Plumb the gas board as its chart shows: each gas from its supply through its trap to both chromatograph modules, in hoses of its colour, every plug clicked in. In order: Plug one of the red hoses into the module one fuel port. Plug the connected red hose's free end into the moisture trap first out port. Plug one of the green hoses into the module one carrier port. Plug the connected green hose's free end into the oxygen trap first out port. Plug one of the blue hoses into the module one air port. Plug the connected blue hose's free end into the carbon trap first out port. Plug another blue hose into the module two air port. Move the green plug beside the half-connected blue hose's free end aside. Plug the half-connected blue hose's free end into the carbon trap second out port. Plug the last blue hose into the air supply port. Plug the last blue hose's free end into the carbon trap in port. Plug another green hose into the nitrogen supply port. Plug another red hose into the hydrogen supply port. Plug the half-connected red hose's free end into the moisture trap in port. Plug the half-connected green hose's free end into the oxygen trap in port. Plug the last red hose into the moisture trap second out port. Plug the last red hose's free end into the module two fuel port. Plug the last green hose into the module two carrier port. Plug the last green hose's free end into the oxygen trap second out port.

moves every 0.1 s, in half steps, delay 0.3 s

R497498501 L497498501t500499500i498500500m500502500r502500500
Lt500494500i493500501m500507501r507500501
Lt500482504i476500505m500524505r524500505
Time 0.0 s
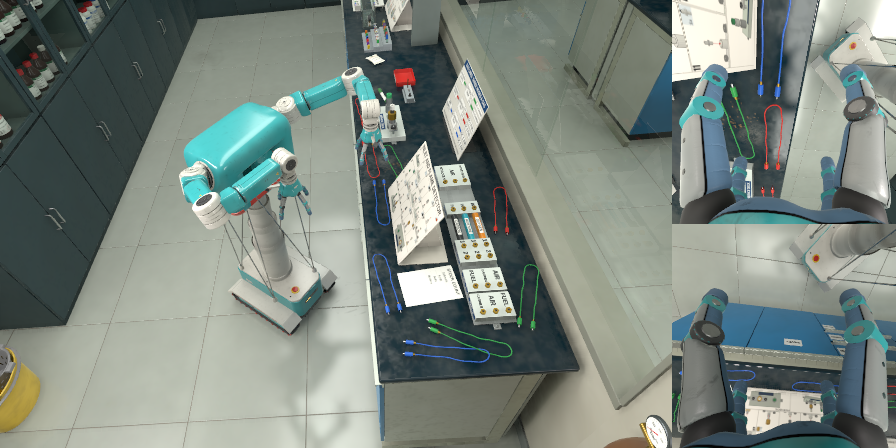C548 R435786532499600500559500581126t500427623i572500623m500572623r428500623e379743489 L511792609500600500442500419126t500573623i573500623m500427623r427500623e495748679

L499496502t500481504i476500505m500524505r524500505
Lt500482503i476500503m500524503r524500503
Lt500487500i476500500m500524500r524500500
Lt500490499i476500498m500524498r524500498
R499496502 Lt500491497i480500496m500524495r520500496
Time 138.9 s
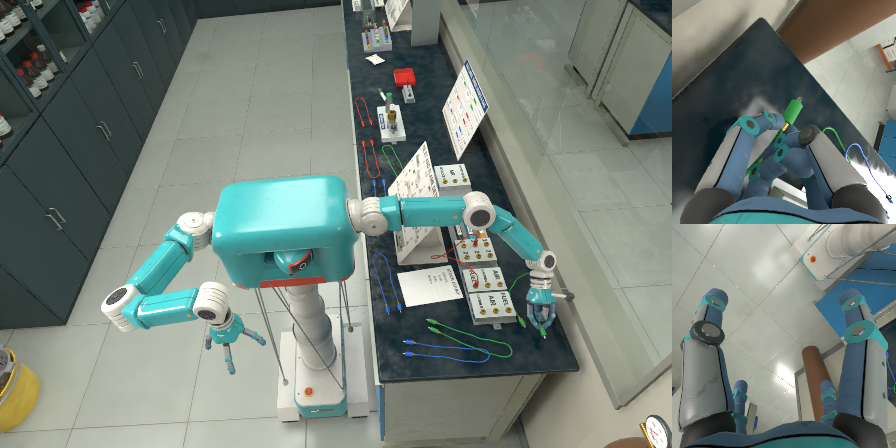C548 R411762382499600501600501505126t500427623i572500623m500572623r428500623e345734395 L639830428495575434508434425000t500484597i509500623m500516572r492500623e585747478

L467458568544498534500
L463446571545496528500
L463436571545498521500
L464426570545498517500
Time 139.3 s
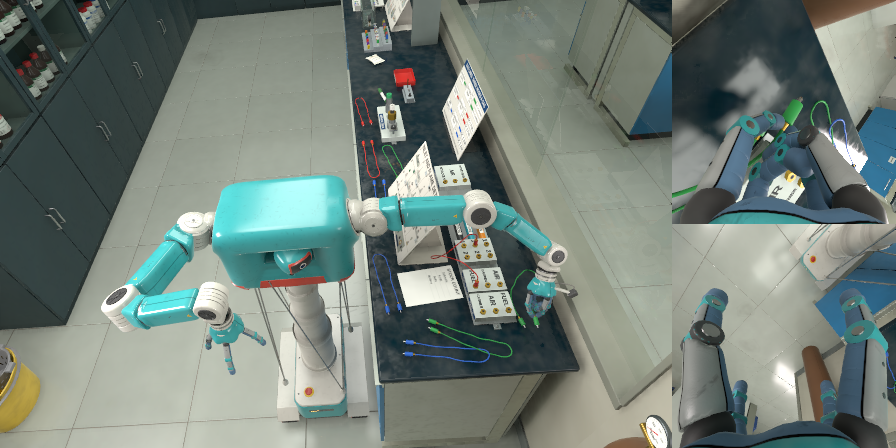C548 R411762382499600501600501505126t500427623i572500623m500572623r428500623e345734395 L634825439477586454523459412000t500484597i509500623m500516572r492500623e585741478

L465422568545498512500
L465422563546498509500
L463426558550498506500
L459436550557498504500
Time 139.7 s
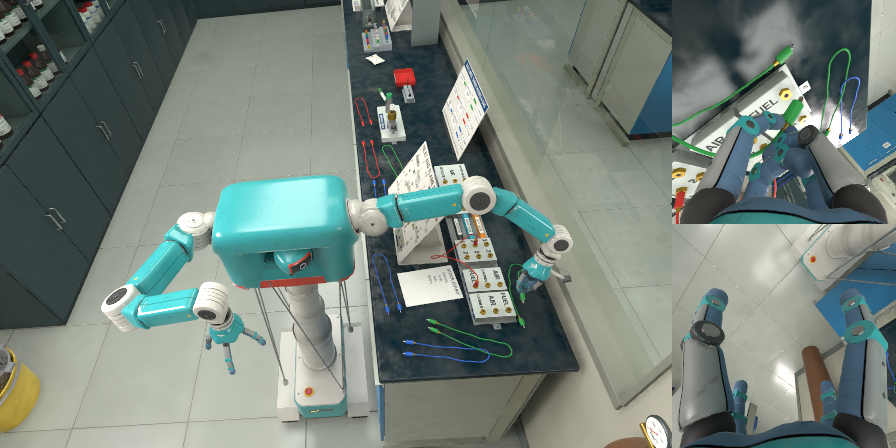C548 R411762382499600501600501505126t500427623i572500623m500572623r428500623e345734395 L626811455465592484530495405000t500484597i509500623m500516572r492500623e582727483

L459450541562496502500
L459476524565496499500
L461506510566496497500
L468550499556496495500i502500502r497500501
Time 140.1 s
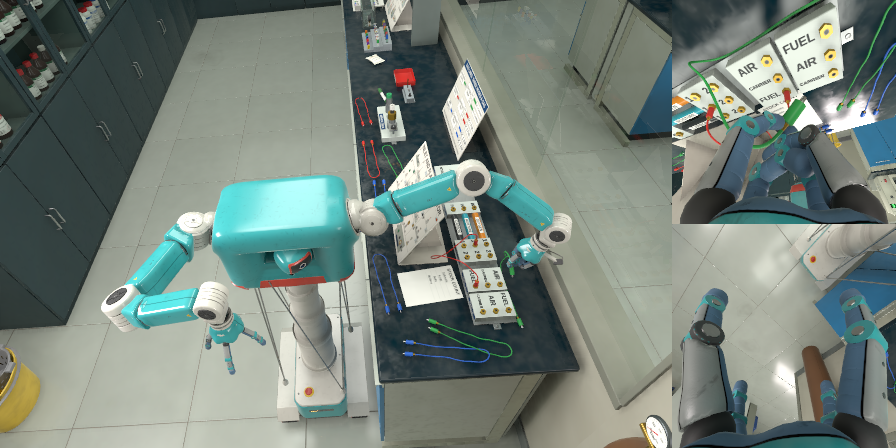C548 R411762382499600501600501505126t500427623i572500623m500572623r428500623e345734395 L617796468462590520532533411000t500484597i509500623m500516572r492500623e578718486

L474586495539498495500r497500501
L482594497520500498500
L491584501507500499500
L497564501
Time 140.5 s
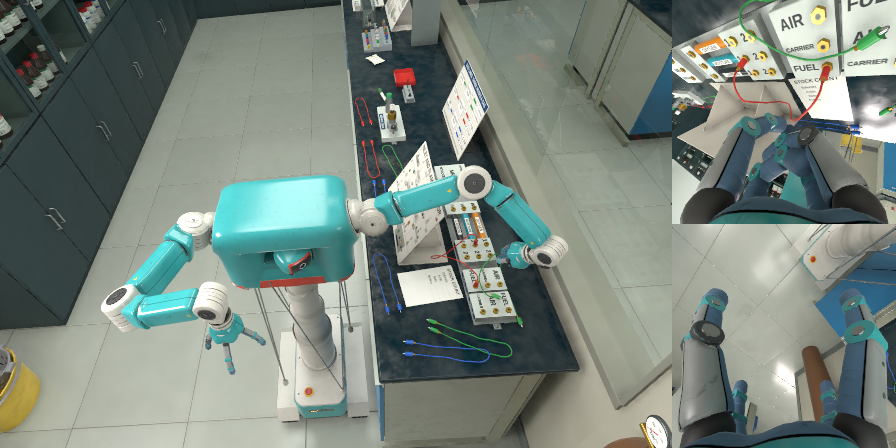C548 R411762382499600501600501505126t500427623i572500623m500572623r428500623e345734395 L610801470463574556536567435000t500484597i507500622m500516572r493500623e582728480

L498548499
L500524500
L499506502
hold
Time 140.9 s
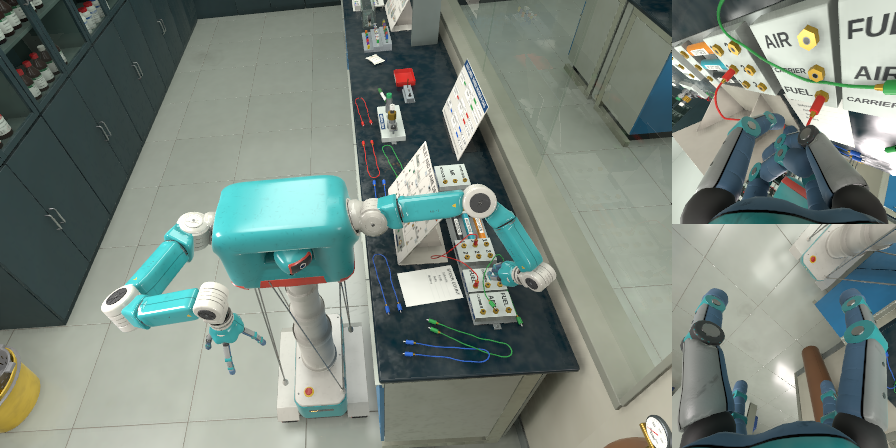C548 R411762382499600501600501505126t500427623i572500623m500572623r428500623e345734395 L608820470463571560537570439000t500484597i508500623m500516572r492500623e585738477

hold
Li510500500r490500500
hold
Li510500500r490500500
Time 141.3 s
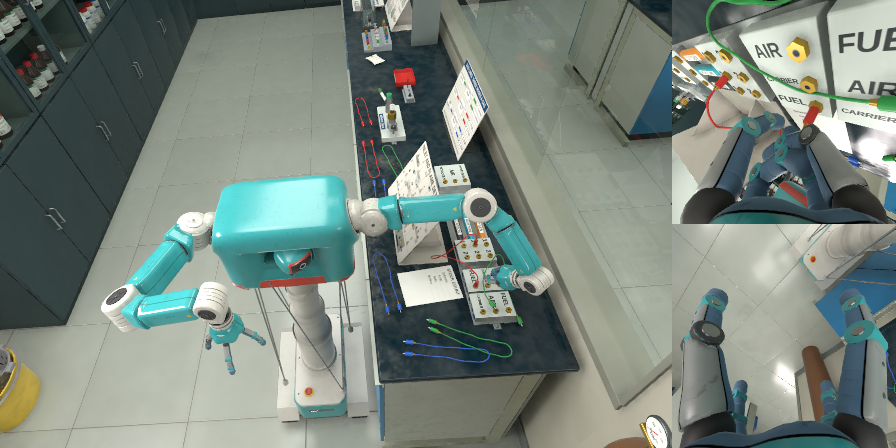C548 R411762382499600501600501505126t500427623i572500623m500572623r428500623e345734395 L608821470464571560537570439000t500484597i508500623m500516572r492500623e585739476

hold
hold
hold
hold
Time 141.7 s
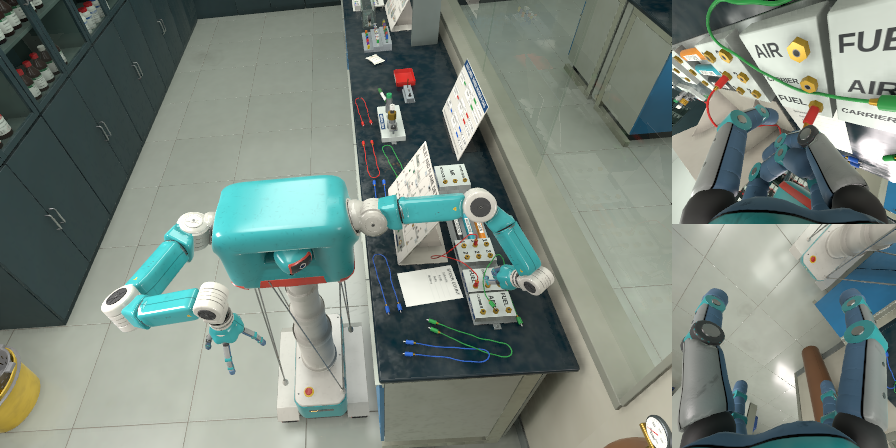C548 R411762382499600501600501505126t500427623i572500623m500572623r428500623e345734395 L608821470464571560537570439000t500484597i518500623m500516572r482500623e585739476

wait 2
L500480500497500501500
L499462502494500504500
L499466502479498509500
L499480502463496515500
L500490500448494520500
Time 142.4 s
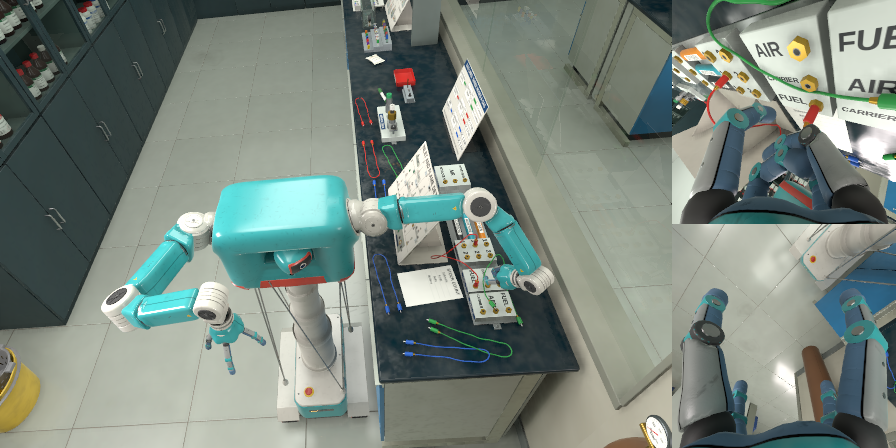C548 R411762382499600501600501505126t500427623i572500623m500572623r428500623e345734395 L608817470463572559536569438000t500484597i520500623m500516571r480500623e584736478

L500496496439492520500
L500504496437488515500
L502514496439484511500
L508528506443482502500
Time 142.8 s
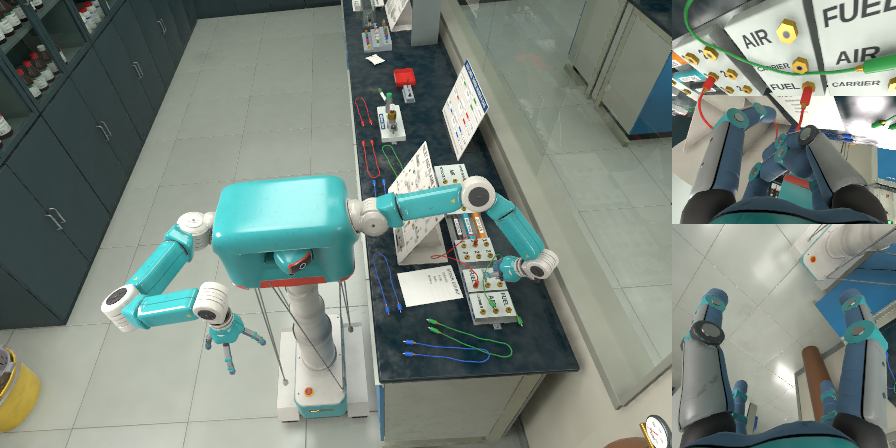C548 R411762382499600501600501505126t500427623i572500623m500572623r428500623e345734395 L607815468451582529531548418000t500484597i520500623m500516572r480500623e582728482

L513542514448480489500
L517552520457482480500
L519552521462482471500
L513538510467484460500
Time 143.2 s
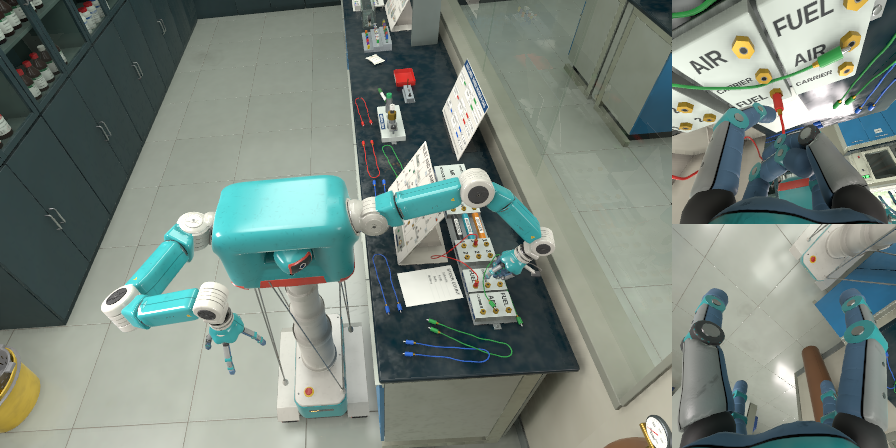C548 R411762382499600501600501505126t500427623i572500623m500572623r428500623e345734395 L608820468447585491539515409000t500484597i520500623m500516571r480500623e582728484

L503514497471484451500
L491484479478488449500e474434515
L484462465483492454500
L479454457487496460500
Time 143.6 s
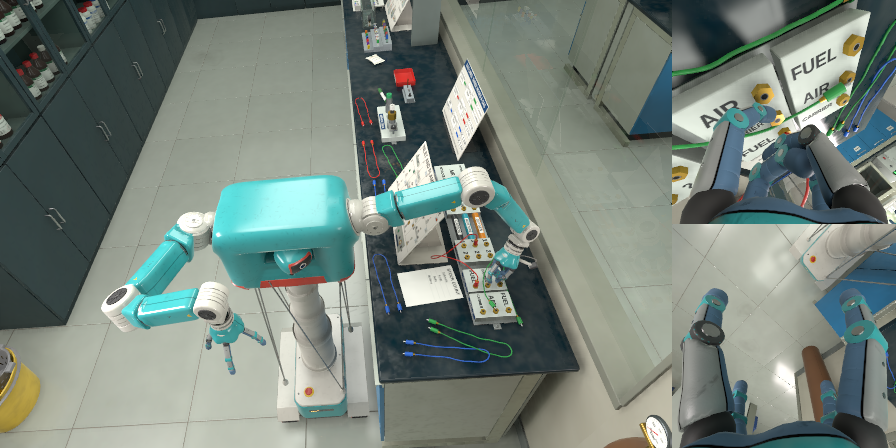C548 R411762382499600501600501505126t500427623i572500623m500572623r428500623e345734395 L612830470472588462548479415000t500484597i520500623m500516572r480500623e581725486

L478456458489498465500
L481472464490500472500
L485492474494500478500
L489514480
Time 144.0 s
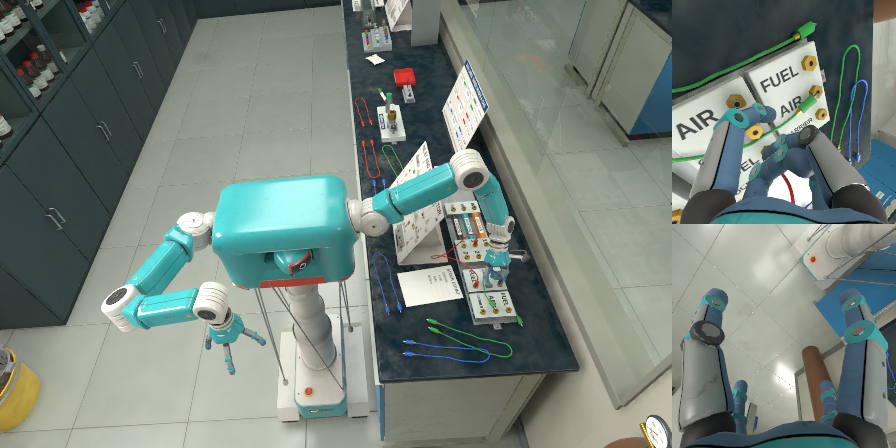C548 R411762382499600501600501505126t500427623i572500623m500572623r428500623e345734395 L609822462504587450541453422000t500484597i520500623m500516572r480500623e574710491

L491530485500502496500
L493536491
L497532497
L499518502
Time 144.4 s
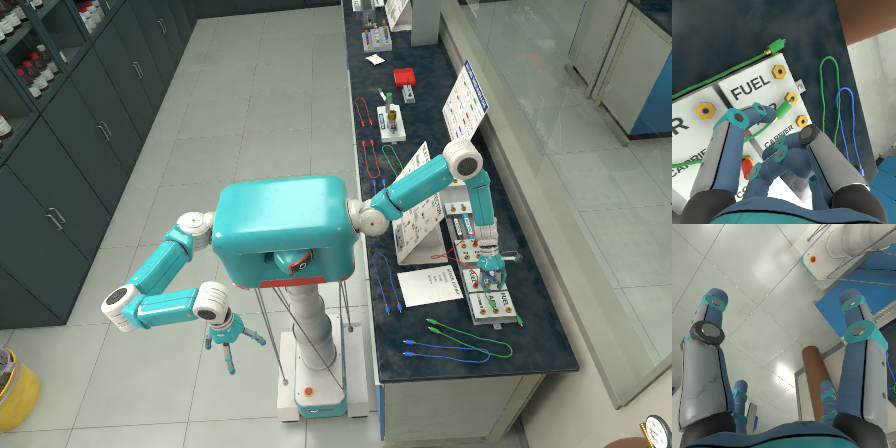C548 R411762382499600501600501505126t500427623i572500623m500572623r428500623e345734395 L606824456515583447534445424000t500484597i520500623m500517571r480500623e574712495

L499504502
hold
hold
L500502494498502499500
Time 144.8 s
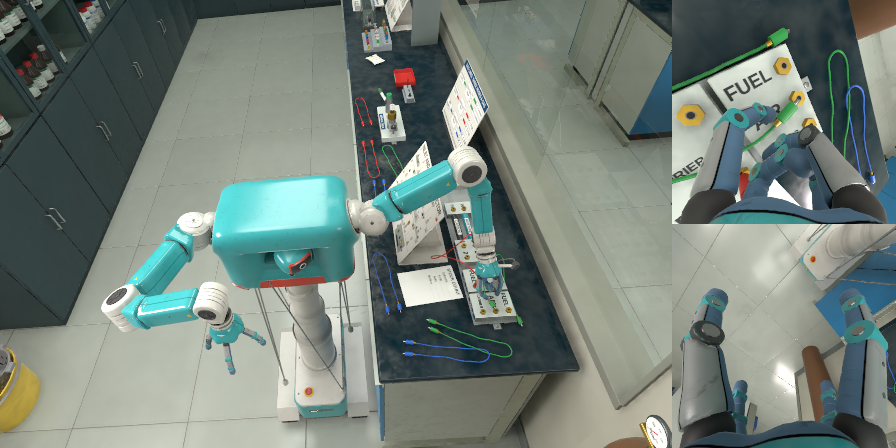C548 R411762382499600501600501505126t500427623i572500623m500572623r428500623e345734395 L606828456515583447534445424000t500484597i520500623m500516572r480500623e576716493

L501508487498504499500
L501514487500506500500
L500518489
L499520493500502500500
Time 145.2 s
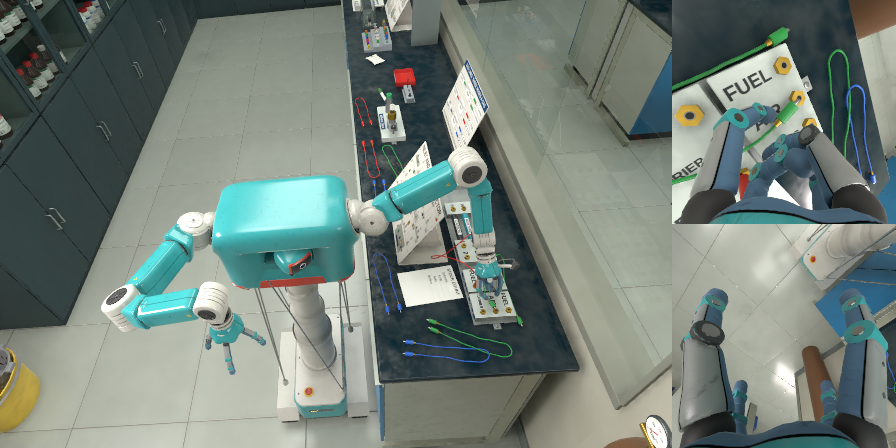C548 R411762382499600501600501505126t500427623i572500623m500572623r428500623e345734395 L606830454515583446532444424000t500484597i520500623m500516571r480500623e577717492

L500518496
L501510498
hold
L497500501500500500500i502500500
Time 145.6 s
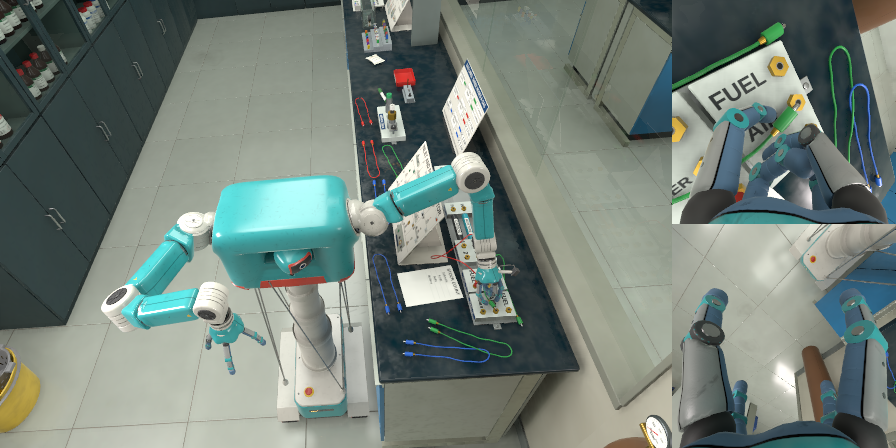C548 R411762382499600501600501505126t500427623i572500623m500572623r428500623e345734395 L606834452514583446531444423000t500484597i520500623m500516572r480500623e579721490

Li503500501
Li504500501
L499500502i504500502
L499502502
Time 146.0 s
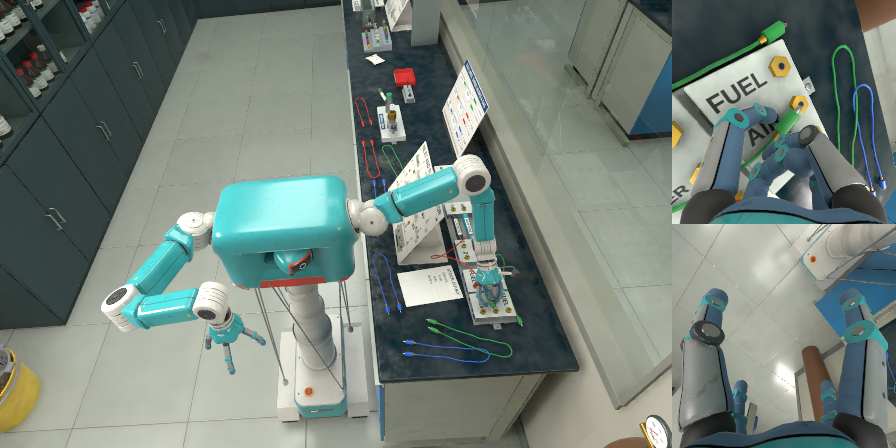C548 R411762382499600501600501505126t500427623i572500623m500572623r428500623e345734395 L606834452514583446530444423000t500484597i519500623m500516571r480500623e579721490

L500504504502502501500
Li504500503
hold
Li506500503
Li507500503
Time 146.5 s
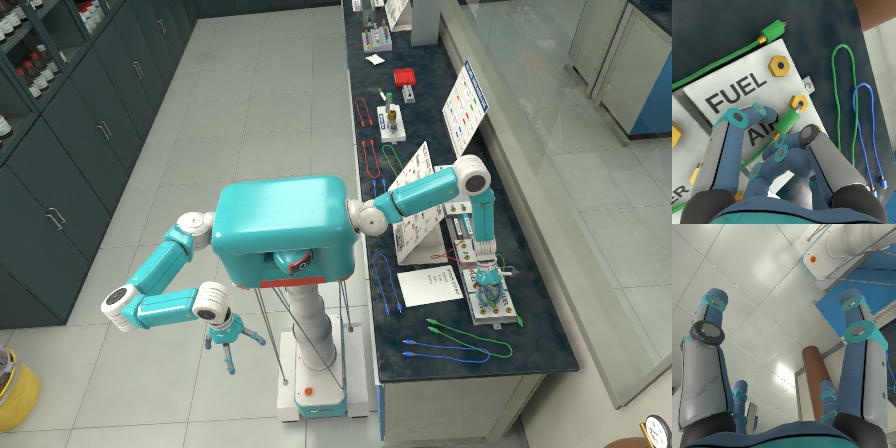C548 R411762382499600501600501505126t500427623i572500623m500572623r428500623e345734395 L606834452514583446530444422000t500484597i519500623m500516571r480500623e579721490

L497504501i508500503
L497506501i509500503
L497506501501498503500i510500502
Li511500502
L498508504
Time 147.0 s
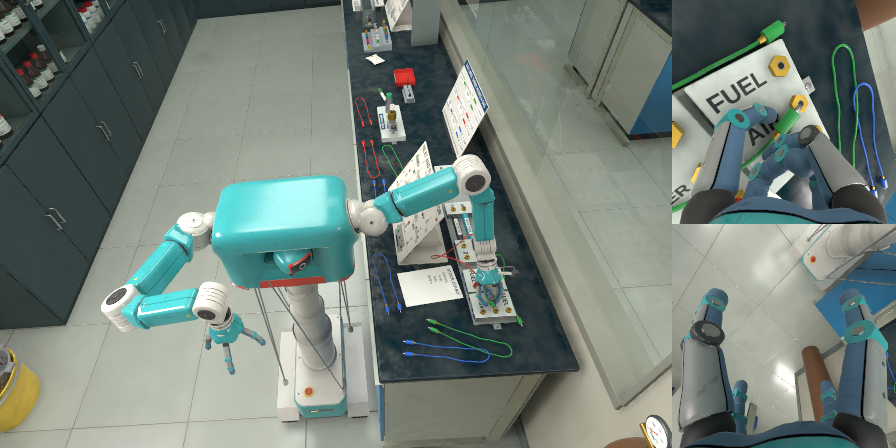C548 R410762382499600501600501505126t500427623i572500623m500572623r428500623e345734395 L606834452514583446529444422000t500484597i519500623m500516571r480500623e579721490

hold
L500506504i509500503
Li508500504
Li502500503r505500500
Li491500501
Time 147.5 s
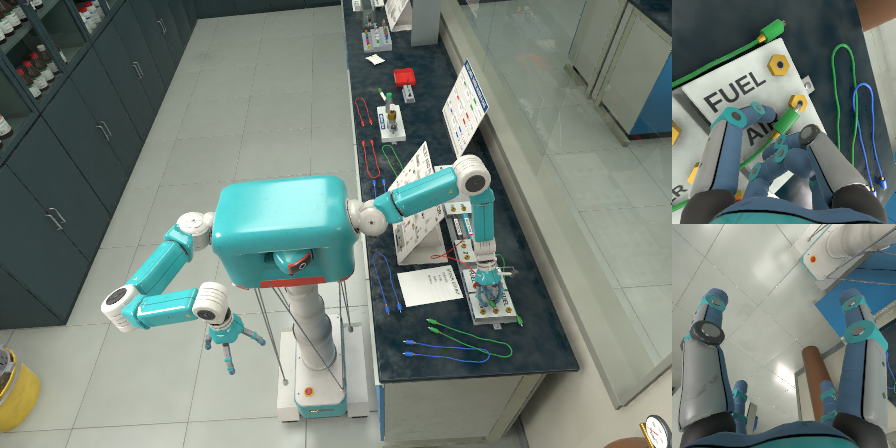C548 R410762382499600501600501505126t500427623i572500623m500572623r428500623e345734395 L606834452514583446530444423000t500484597i521500622m500516571r480500623e579721490

Li490500500r504500500
Li490500500
Li490500500
Li496500501
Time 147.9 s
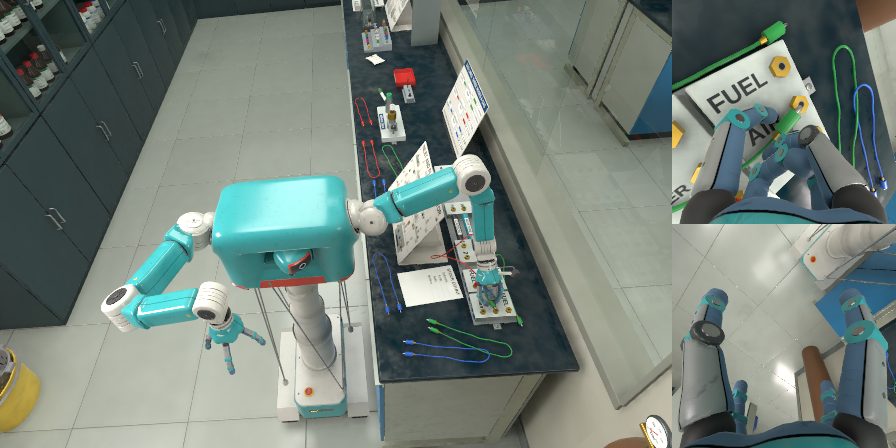C548 R411762382499600501600501505126t500427623i572500623m500572623r428500623e345734395 L606834452514583446530444423000t500484597i515500623m500516571r484500623e579721490

Li503500502
Li509500501r503500499
Li510500500r505500498
Li510500499r506500497
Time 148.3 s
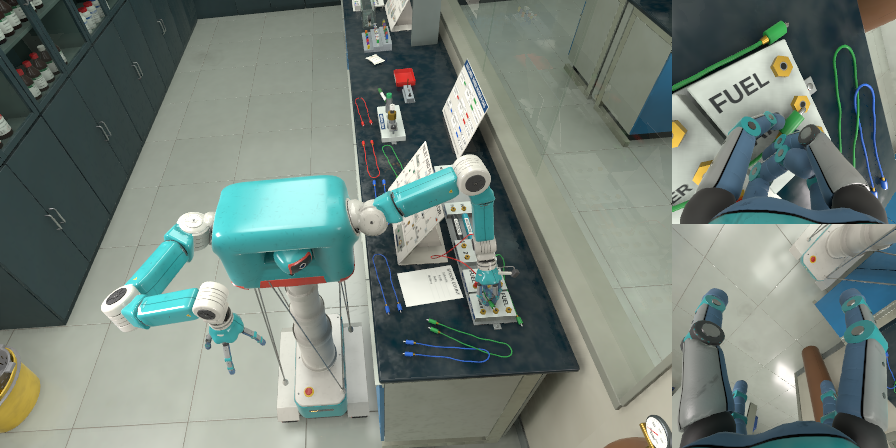C548 R411762382499600501600501505126t500427623i572500623m500572623r428500623e345734395 L606834452514583446530444423000t500484597i508500623m500517571r483500624e579721490

Li510500499
Li514500502
Li514500505r499500500
Li506500505r497500502
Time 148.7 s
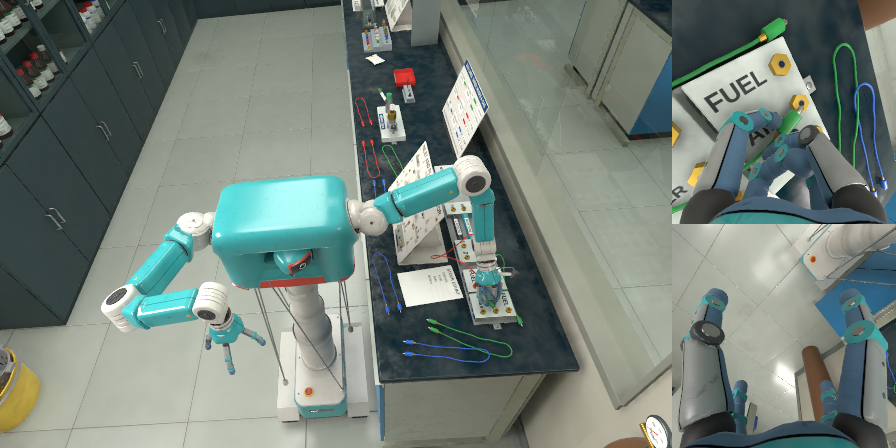C548 R411762382499600501600501505126t500427623i572500623m500572623r428500623e345734395 L606835452514583446530445422000t500484597i514500620m500516571r488500622e579721490

Li490500501r500500502
hold
Li490500500
Li490500499
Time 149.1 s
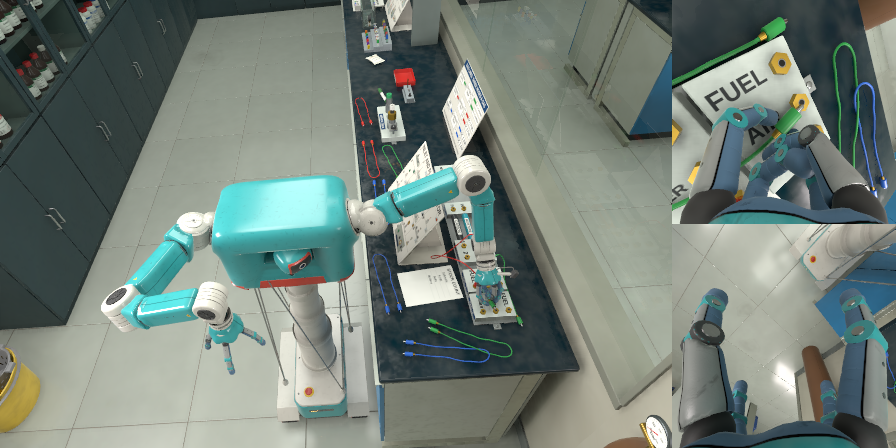C548 R411762382499600501600501505126t500427623i572500623m500572623r428500623e345734395 L606835452514583446530445422000t500484597i514500622m500516571r487500623e579721490

Li490500499r503500499
Li493500500r505500498
Li497500500r508500497
Li501500500r512500495
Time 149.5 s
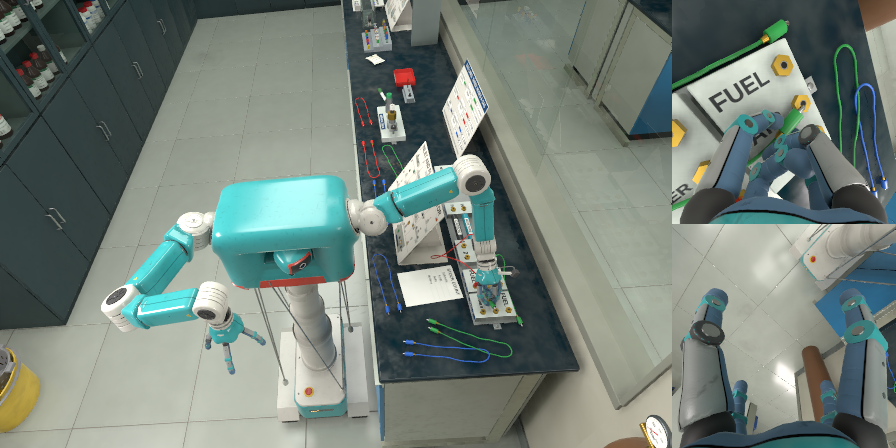C548 R411762382499600501600501505126t500427623i572500623m500572623r428500623e345734395 L606834453514583446530445423000t500484597i508500623m500516571r485500624e579721490

Li504500499r515500493
Li508500499r517500491
Li509500499r517500490
hold
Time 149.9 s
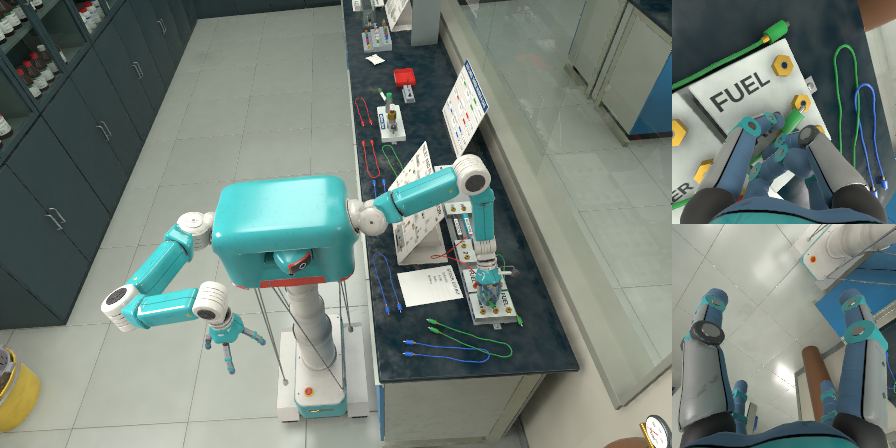C548 R410762382499600501600501505126t500427623i572500623m500572623r428500623e345734395 L606834452514583446530445422000t500484597i510500623m500516571r488500624e579721490

Li505500503
Li496500502r507500496
L501500503i490500500r501500499
L501496503i490500500r497500502
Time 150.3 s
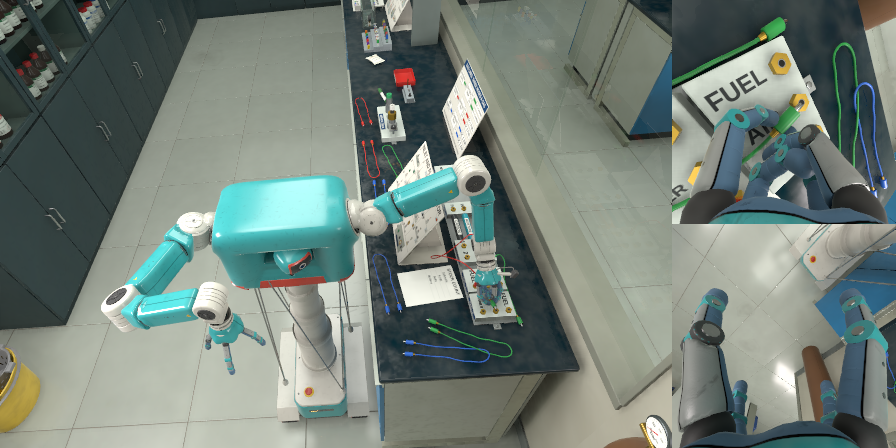C548 R410762382499600501600501505126t500427623i572500623m500572623r428500623e345734395 L605835452514583446530445423000t500484597i517500621m500517571r494500620e579721490

L500488500i490500500r494500503
L498474499i490500499r494500503
L500464500i490500498r496500502
L499476502i493500497r500500501
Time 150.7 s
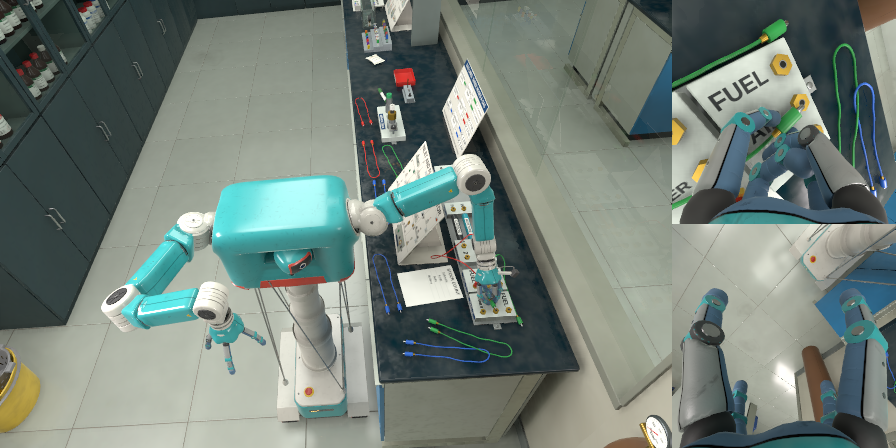C548 R411762382499600501600501505126t500427623i572500623m500572623r428500623e345734395 L606834452514583446531445422000t500484597i512500624m500516571r488500623e579720490

Li498500497r506500498
Li509500500r510500496
Li510500500r510500495
hold
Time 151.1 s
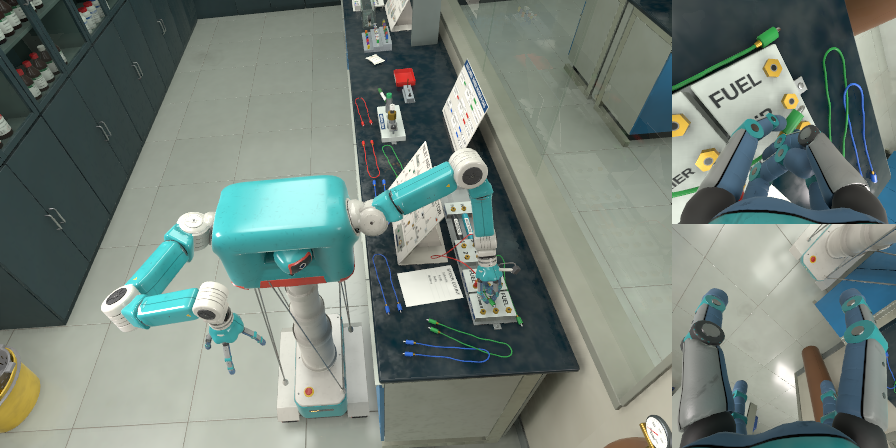C548 R411762382499600501600501505126t500427623i572500623m500572623r428500623e345734395 L605829452514583446531445422000t500483597i506500623m500516571r482500626e577716492

L502496501i499500500r505500497
L502484501i494500500
L500470500i490500499
L503468497498504499500i488500497
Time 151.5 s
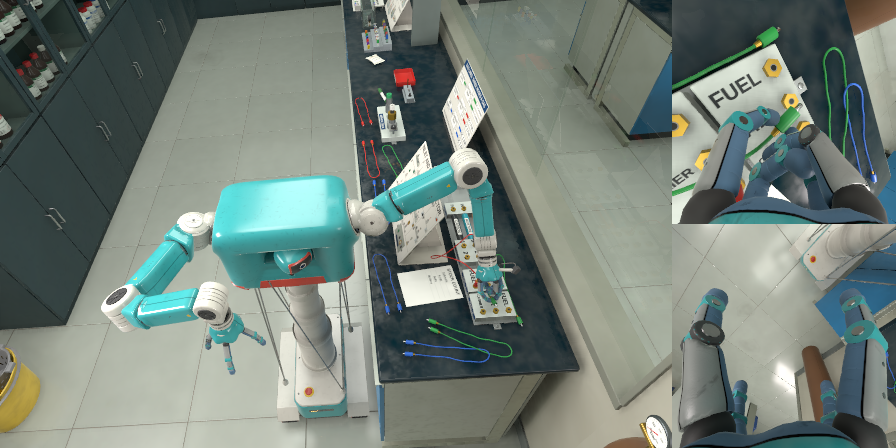C548 R411762382499600501600501505126t500427623i572500623m500572623r428500623e345734395 L606829452513583446531445422000t500484597i516500623m500516571r491500622e577716492

L511474489496510498500i487500496
L527486477496514498500i488500494
L543500466496516498500i499500498
L556512469499518497500i506500501
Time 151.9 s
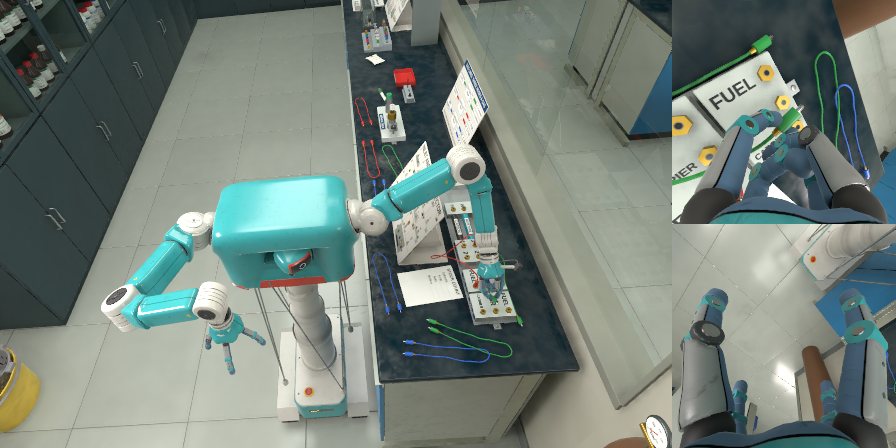C548 R411762382499600501600501505126t500427623i572500623m500572623r428500623e345734395 L608823450512582445526444422000t500484597i505500622m500516571r492500621e575713493

L565518480503518497500i508500502
L569520490506516496500
L568518494508514497500
L561508489512512497500
